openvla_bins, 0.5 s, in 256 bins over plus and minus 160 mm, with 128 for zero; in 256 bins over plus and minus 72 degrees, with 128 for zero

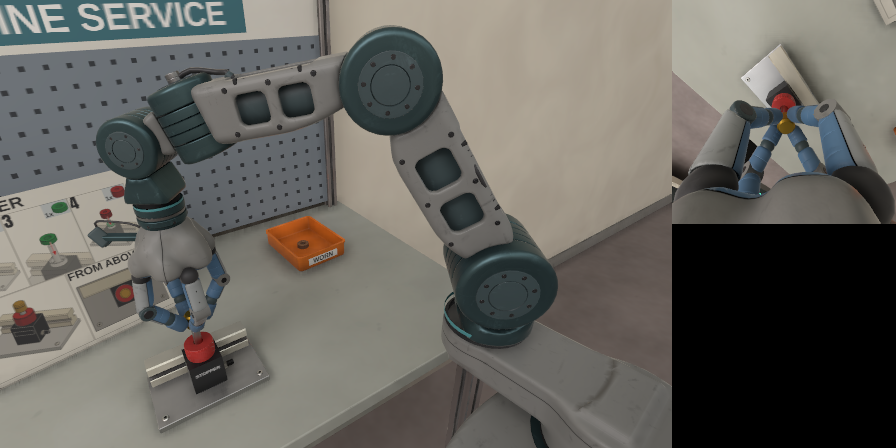R -213 135 570, 4 88 47, 76 -34 56, 16, tips 0 -16 156, 19 0 157, 0 20 157, -16 0 156. Base. Camera 515, -4 -88 -47

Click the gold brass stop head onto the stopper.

127 131 128 128 128 128 3 128 128 128 128 128 128 128 128 128 128 128 128 128 128 128
